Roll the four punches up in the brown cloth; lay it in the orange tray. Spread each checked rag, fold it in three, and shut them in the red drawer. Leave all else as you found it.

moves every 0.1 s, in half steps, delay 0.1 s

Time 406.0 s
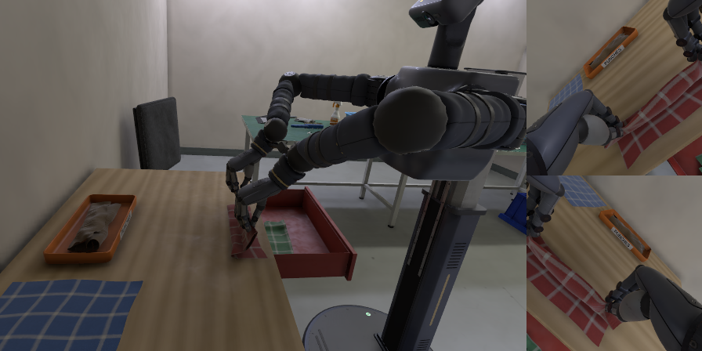C521 R489603470497600498407497463000t515539625i522550626m504548626r487547622l473549609e527527555 L499603424497600500600503505000t514462626i520450625m504451626r487453621l472451609e552519358

R456486495500502500500e492490486 L450486493
R448492493e490492482 L446494491
R440496490e489498476 L440496490
R438498490e487496472 L440498490
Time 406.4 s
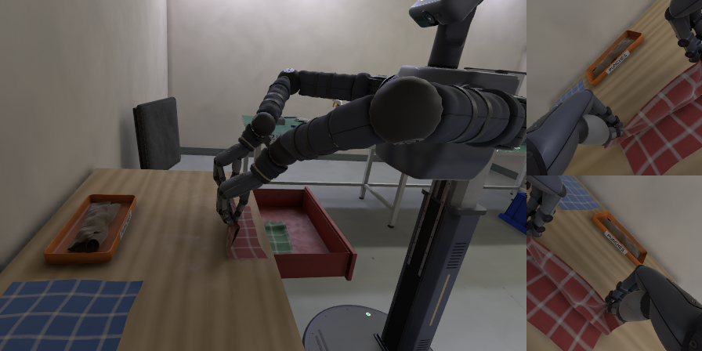C521 R478599469497600498407497464000t515539625i522550626m504548626r487547622l473549609e525524552 L487599422497600500600503504000t514462626i520450625m504451626r487453621l472451609e551516360

R440498490 L440498490
R444500490500500504500 L444500490500500502500
R448502493 L450500491500500504500
R454504493498500506500 L456504493500500508500e492508514
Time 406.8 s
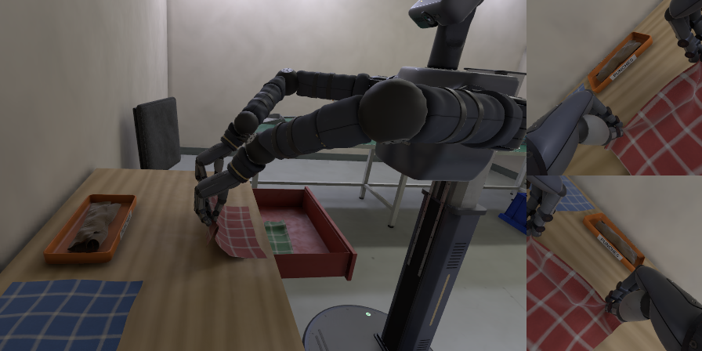C521 R465599467496600499407496464000t515539625i522550626m504548626r487547622l473549609e523524546 L474599420496600500600504504000t514462626i520450625m504451626r487453621l472451609e548517364

R460504493496500508500 L460506495500500510500e492512514
R474508495496500510500 L472508495500500510500e494512510
R488512500498500508500 L488512498500500508500
R500518500498500506500 L502516500500500506500
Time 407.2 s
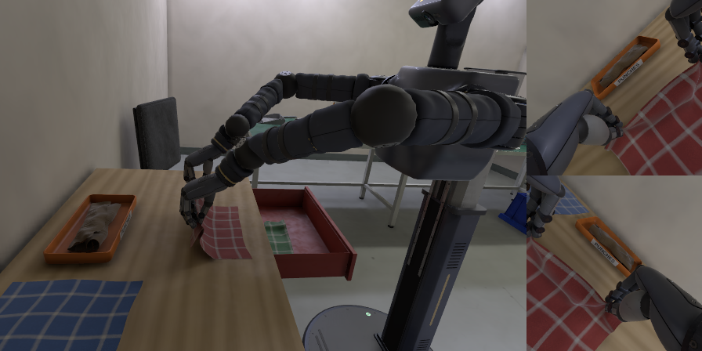C521 R457600465492600496407491464000t515539625i522550626m504548626r487547622l473549609e522526542 L467600419491600500600509503000t514462626i520450625m504451626r487453621l472451609e546520367

R510526502498500506500 L510526500500500506500
R514530502 L514530502
R516530502500500502500 L516530502500500502500
R516526502 L516526502
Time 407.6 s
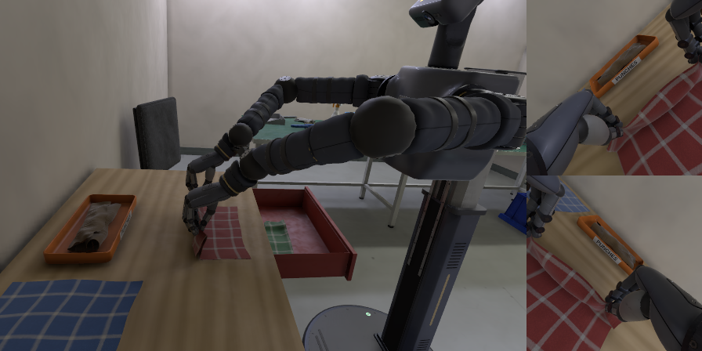C521 R459606465488599495408487464000t515539625i522550626m504548626r487547622l473549609e522530543 L468606419487599500599513503000t514462626i520450625m504451626r487453621l472451609e547524366

R516524504 L516524502
R516522502 L516522502
R516520502e502508502 L516522502
R516518502 L516518502
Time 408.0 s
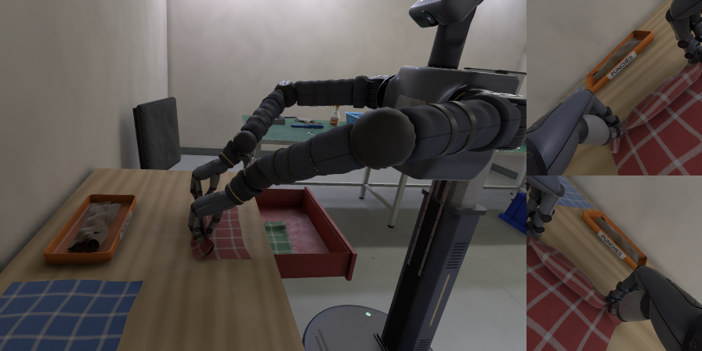C521 R462611466487599495408487464000t515539625i522550626m504548626r487547622l473549609e523534544 L472611420487599500599513503000t514462626i520450625m504451626r487453621l472451609e547528365

R516516502 L516516502
R512512502 L512510502
hold
hold
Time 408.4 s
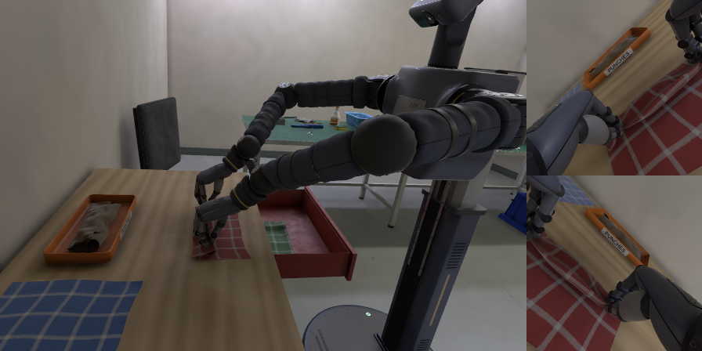C521 R465614467487599495408486464000t515539625i522550626m504548626r487547622l473549609e524536545 L474614420487599500599513503000t514462626i520450625m504451626r487453621l472451609e548530365

hold
R514502502496500512500 L514502500500500512500e508508488
R528504505491500522500 L528504503499500522500e515522480
R532504507489500524500 L532504505499500524500e517530480
R524502505491500522500 L524502505499500524500e514530486
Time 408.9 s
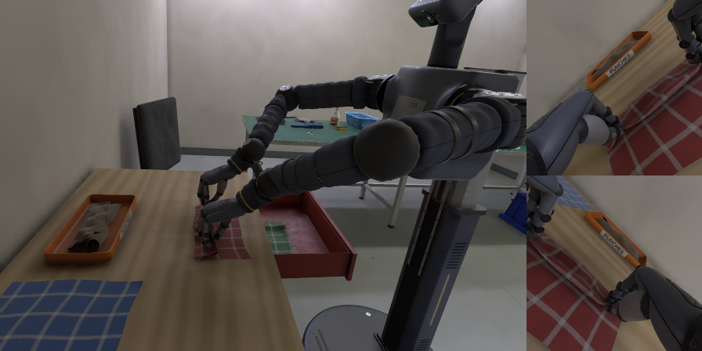C521 R468615467480598492409478465000t515539625i522550626m504548626r487547622l473549609e526539549 L477615421479598499598521503000t514462626i520450625m504451626r487453621l472451609e549533362

R516502502494500518500 L516504502499500520500
R510504500494500514500 L510504500500500516500
R502504500494500512500 L502504500500500512500
R494504500496500510500 L494504500500500510500
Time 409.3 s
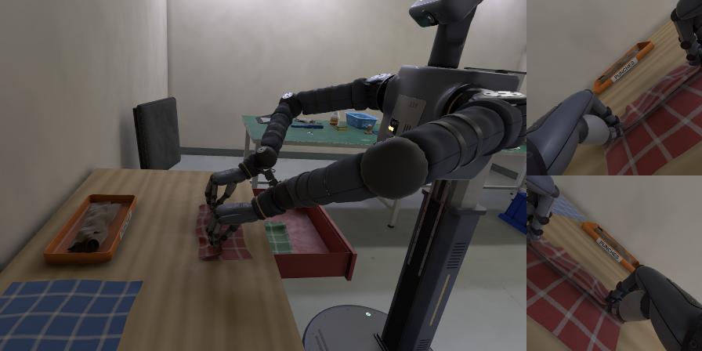C521 R471615467466593487413464466000t515539625i522550626m504548626r487547622l473549609e530546553 L480615421464593499593536503000t514462626i520450625m504451626r487453621l472451609e552538360

R486504500498500508500 L486502498500500508500
R478504497498500506500 L478502495500500506500
R474502495498500504500 L474504495500500506500
R472502495498500504500 L474504497
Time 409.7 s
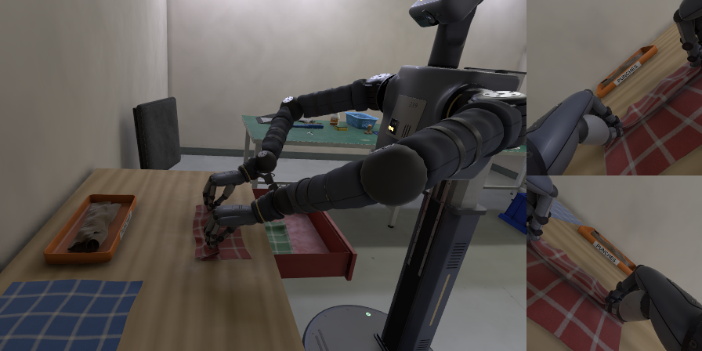C521 R468616467461591485416458467000t515539625i522550626m504548626r487547622l473549609e531549553 L477615421458591498591542503000t514462626i520450625m504451626r487453621l472451609e552541361

R474500495e490498486 L474500497500500502500e492498512
R474500495 L474500495e490494512
R472500495 L472500495
R472500495 L472500495
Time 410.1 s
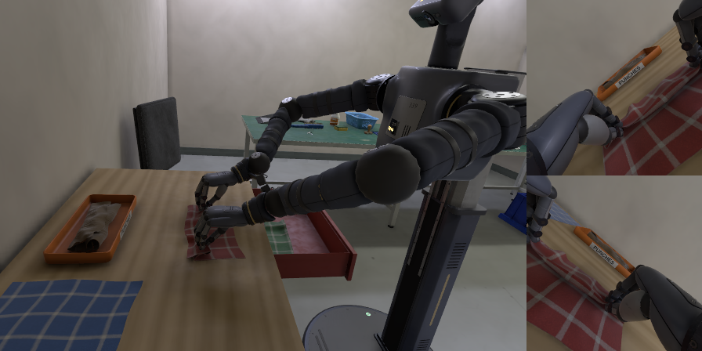C521 R463616466459590484416456468000t515539625i522550626m504548626r487547622l473549609e529549550 L472616420456590498590544503000t514462626i520450625m504451626r487453621l472451609e551541363

R472500495 L472500495
R472500495 L472500493
R474500495 L472500495
R474500495 L474500497
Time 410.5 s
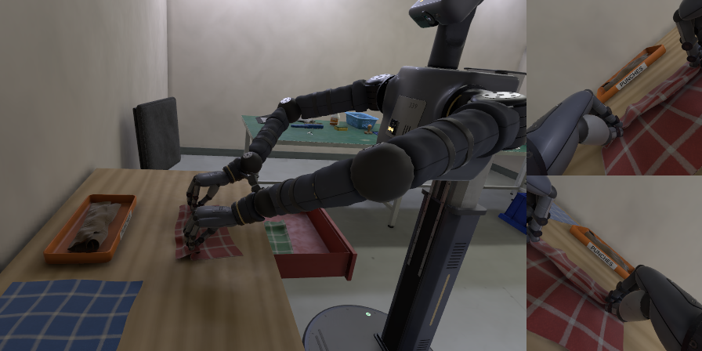C521 R456616465459590484416456467000t515539625i522550626m504548626r487547622l473549609e528549547 L465616419456590498590544503000t514462626i520450625m504451626r487453621l472451609e550541365

R476500497 L476500495
R478500497 L478500495e492494514
R480500495502500496500 L480500497500500498500e490494516
R480500497502500494500 L482500498500500494500
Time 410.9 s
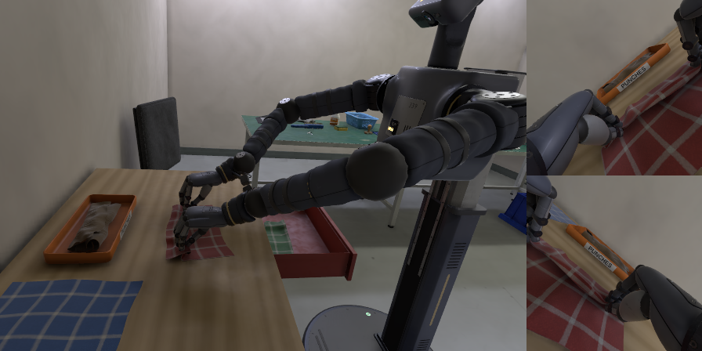C521 R450616464459590484416456467000t515539625i522550626m504548626r487547622l473549609e527549544 L459616418457590498590544503000t514462626i520450625m504451626r487453621l472451609e548541368

R482500498502500494500 L482502496500500492500
R484502498504500492500 L482500498500500492500
R484500498504500490500 L484500498500500490500
R486500498504502490500 L486500498500500490500
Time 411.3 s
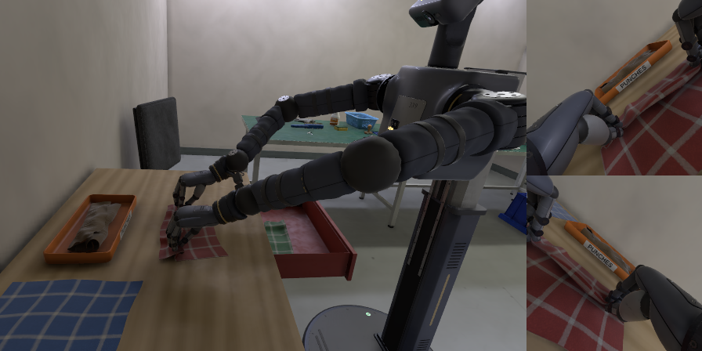C521 R447617464464592486414461466000t515539625i522550626m504548626r487547622l473549609e525546540 L456617417461592499592539503000t514462626i520450625m504451626r487453621l472451609e546540370

R492498498 L492500500
L498500500500500498500
R500500500
L500498500
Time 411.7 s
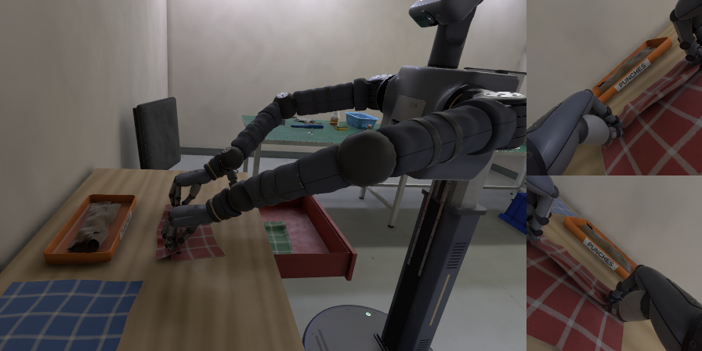C521 R445617463468594488412466467000t515539625i522550626m504548626r487547622l473549609e523544537 L454617417466594499594534503000t514462626i520450626m504451626r487453621l472451609e545538372

R500500500
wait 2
R502502500 L502502500
R502504500 L502504500
R506504502e500496502 L506504500
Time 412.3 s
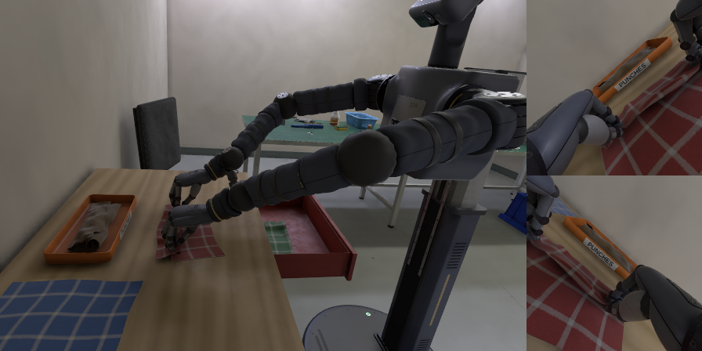C521 R445617463468594488412466467000t515539625i522550626m504548626r487547622l473549609e523544537 L454617417466594499594534503000t514462626i520450626m504451626r487453621l472451609e545538372

R510502502 L510502500
R520502503 L518502502
R532502505 L526502505
R544500507 L536502507e506494484
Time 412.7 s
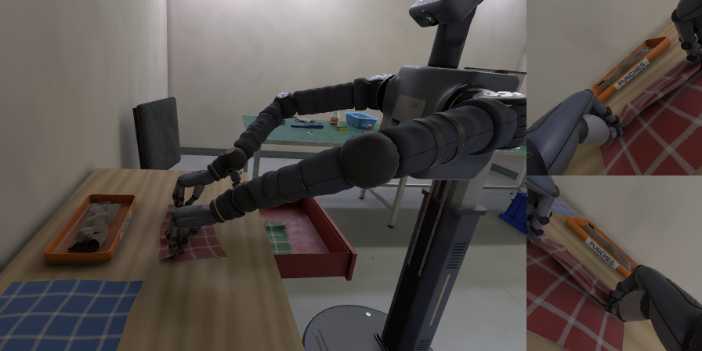C521 R448617464468594488412466466000t515539625i522550626m504548626r487547622l473549609e523544538 L457617417466594499594534503000t514462626i520450626m504451626r487453621l472451609e546539371

R550500509 L542502507
R552502509 L544502507
R550502507e511502528 L542502507
R546502505e509498524 L538502505
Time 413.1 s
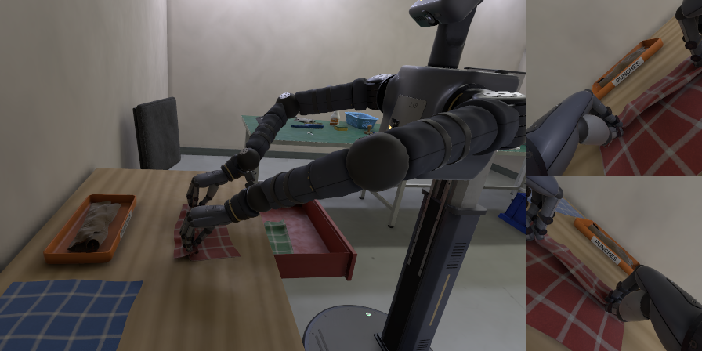C521 R457617466468594488412466467000t515539625i522550626m504548626r487547622l473549609e526545545 L464617419466594499594535503000t514462626i520450626m504451626r487453621l472451609e548538367

R542502507e509500522 L534502505
R538502505e509502520 L532502505
R536502507e510502518 L530502505
R534502505 L528502505
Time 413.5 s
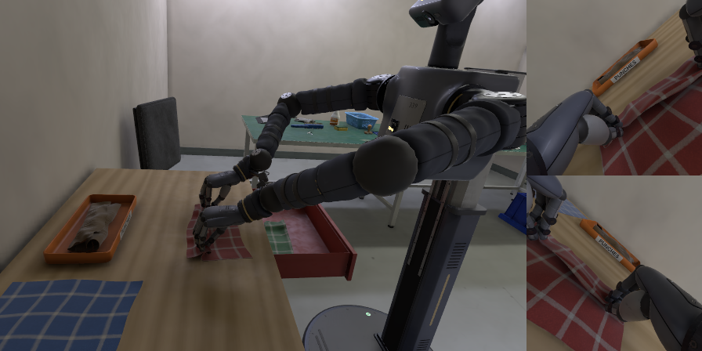C521 R468617467468594488412466467000t515539625i522550626m504548626r487547622l473549609e528545550 L473617420466594499594534503000t514462626i520450626m504451626r487453621l472451609e550538364

R532502505 L528502505
R532502505 L528502505
R532502505 L526502505e502496494
R530502505 L524502505
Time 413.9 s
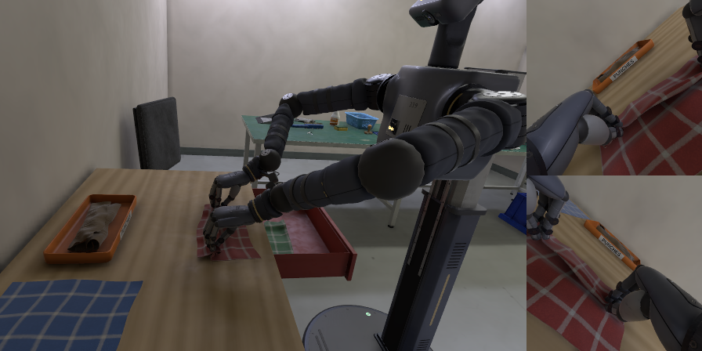C521 R475617468468594488412466467000t515539625i522550626m504548626r487547622l473549609e530546553 L479617421466594499594534503000t514462626i520450626m504451626r487453621l472451609e551539361

R528502505 L522502503
R518502502 L514502500
hold
hold
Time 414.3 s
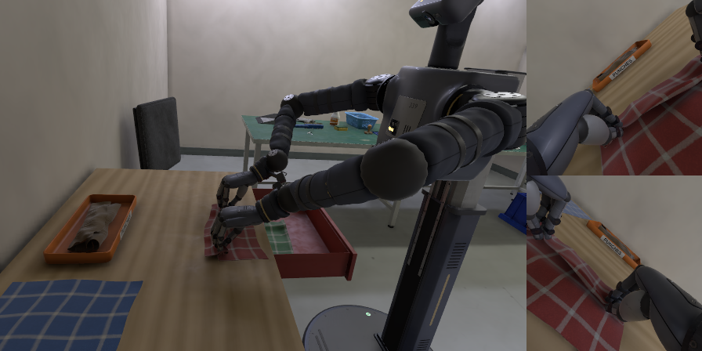C521 R480617469468594488412466467000t515539625i522550626m504548626r487547622l473549609e532547556 L483617422466594499594534503000t514462626i520450626m504451626r487453622l472451609e552538360

hold
R498488500e496486502 L498490500
R498478500 L498478500
R496474500 L498474500
R496478500 L498478500
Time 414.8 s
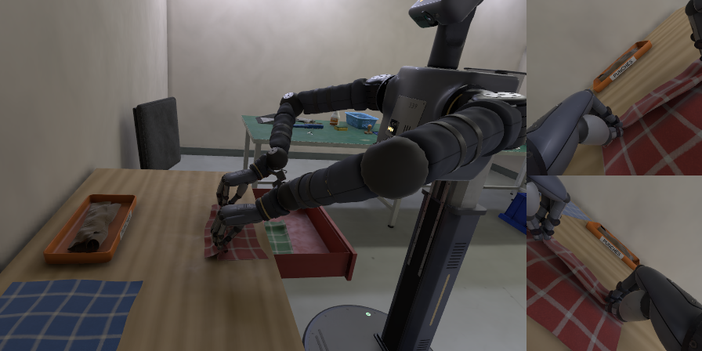C521 R480615469468594488412466467000t515539625i522550626m504548626r487547622l473549609e531545556 L483615421466594499594534503000t514462626i520450626m504451626r487453621l472451609e552537360

R490486498 L494486500
R484494496498498502500 L488492498500500502500
R474496495 L480496495
R466496495500500504500 L474496495500500504500e494494508
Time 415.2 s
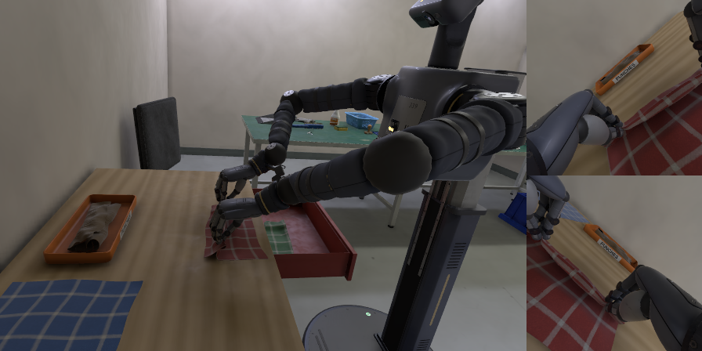C521 R478612469468594487413465466000t515539625i522550626m504548626r487547622l473549609e531543556 L481612421465594499594535503000t514462626i520450626m504451626r487453621l472451609e552535359

R462496493 L470496497500500504500
R460498495498500504500 L470498495500500504500
R464500495e490496484 L472500495
R468500495 L476502495
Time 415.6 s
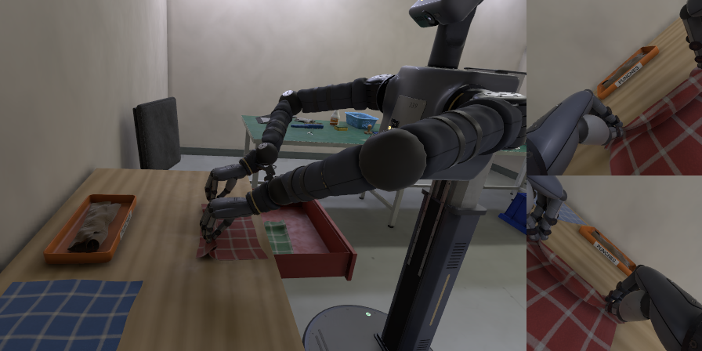C521 R471611468466593487413463466000t515539625i522550626m504548626r487547622l473549609e529543553 L476611421463593499593537503000t514462626i520450626m504451626r487453621l472451609e551535361

R468500495 L478502495
R470506495 L478504497
R472506495 L478504497
R476506497 L482506498
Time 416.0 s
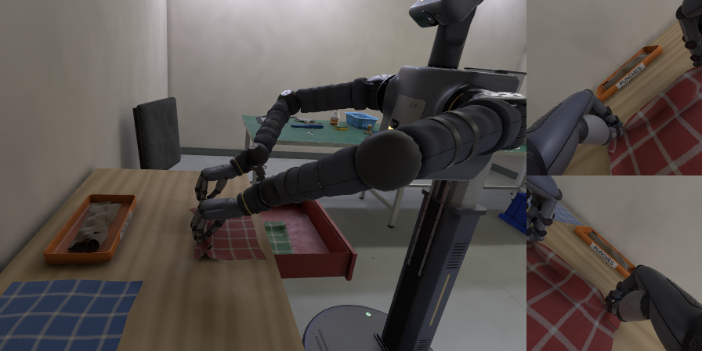C521 R463611466465593486414462466000t515539625i522550626m504548626r487547622l473549609e527543550 L471611419463593499593537503000t514462626i520450626m504451626r487453621l472451609e550536363

R480506495 L484508498
R484508498502500498500 L486508498500500498500
R486508498502500494500 L488508498500500494500
R486508498502500492500 L488508498500500490500e490488514
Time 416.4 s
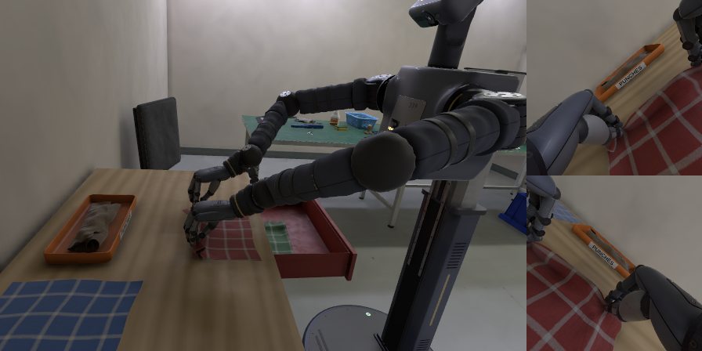C521 R458613466466593487413463466000t515539625i522550626m504548626r487547622l473549609e526543547 L466613419463593499593537503000t514462626i520450626m504451626r487453621l472451609e549537365

R490510498504500488500 L490508500500500488500e490484514
R492508500506500488500 L492508498500500488500e490486514
R496504498504500492500 L496506498500500492500e492492512
L498502500e498498504
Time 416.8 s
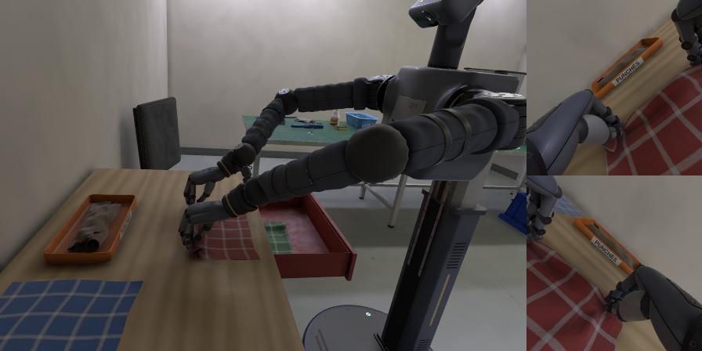C521 R456615465473596490411471465000t515539625i522550626m504548626r487547622l473549609e524541543 L464615419471596499596529503000t514462626i520450626m504451626r487453621l472451609e547534367

hold
hold
R488500500498502504500 L490500498500500504500
R476502497496502506500 L478500495500500506500
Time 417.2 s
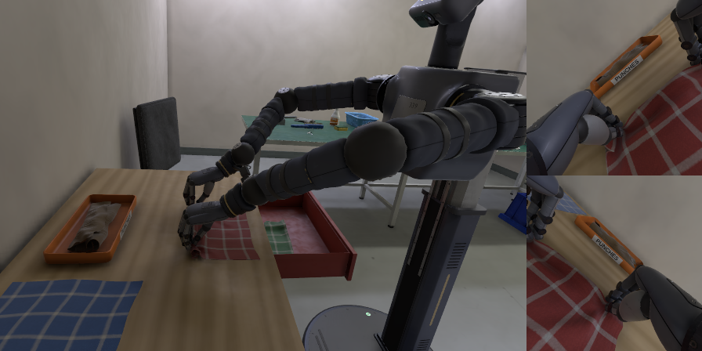C521 R456615465474596490410473465000t515539625i522550626m504548626r487547622l473549609e524540543 L464615419472596499596528503000t514462626i520450626m504451626r487453621l472451609e546534368

R474502495498500508500 L474502495500500508500
R476502497498500508500 L474502495500500508500
R478500497498500506500e498504490 L476502497500500508500
R476500497498500506500 L476500497500500506500
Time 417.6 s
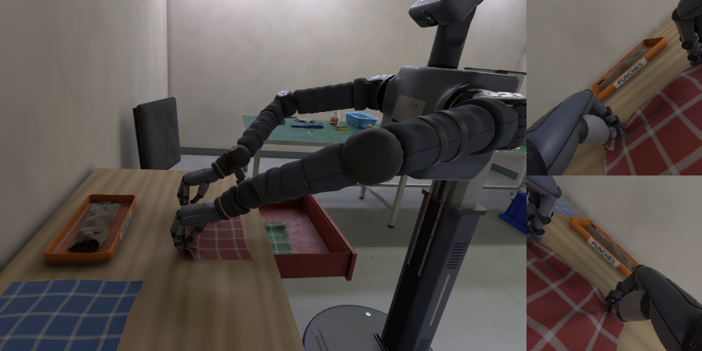C521 R450616464470595488412467466000t515539625i522550626m504548626r487547622l473549609e524543541 L459616417467595499594533503000t514462626i520450626m504451626r487453621l472451609e546537369

R476500495498500506500 L476500495500500506500
R478502495498500506500 L476500495500500506500
R478500497498500504500 L478500497500500504500
R478500497498500504500 L478500497500500504500
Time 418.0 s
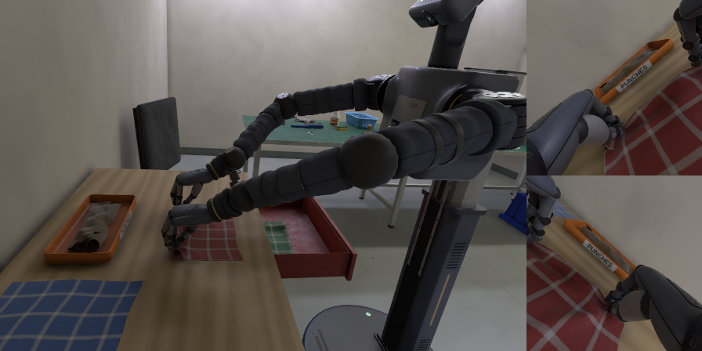C521 R445616463466593487413463467000t515539625i522550626m504548626r487547622l473549609e524545538 L453616417463593499593537503000t514462626i520450626m504451626r487453621l472451609e546539372

R478500497498500504500 L478500495500500504500e494504516
R480500495498500504500 L480500495500500504500
R480500497500500504500 L480500497500498504500
R484500498 L484502498
